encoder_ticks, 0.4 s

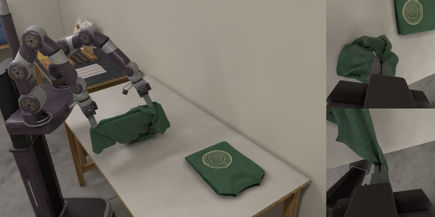R joints -6 -3 26 135 1 13 -27, 320 -161 287, 17 2 -99, 53 -85 7, 3. L joints -16 30 25 80 -3 21 31, 579 48 278, 40 -9 -91, 19 -97 18, 7. Torso joints 828. Base. Camera 803 -1479 1137, -9 86 -50, 100 7 -6
1981,2011,2339,3578,2061,2198,1735,3,1870,2392,2332,2957,2016,2285,2400,7,828,0,0,2048

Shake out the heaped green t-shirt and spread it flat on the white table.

1982,2011,2339,3579,2063,2200,1733,5,1870,2392,2332,2957,2017,2286,2399,5,828,0,0,2048
